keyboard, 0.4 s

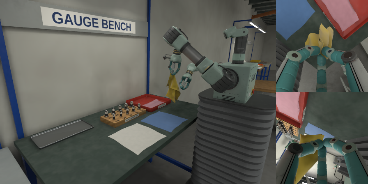R 403 351 1444, -48 70 -53, 75 0 -66, 2, tips 0 -6 145, 9 6 147, -9 5 147. L 274 194 1281, -13 98 12, -61 -17 77, 5, tips 0 8 146, 10 -7 147, -10 -7 147. Base. Camera 1372, 0 26 97, 100 0 0

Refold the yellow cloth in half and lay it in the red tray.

R> r3 s6 k1 j1 x2 L> k2 e11 j1 x4
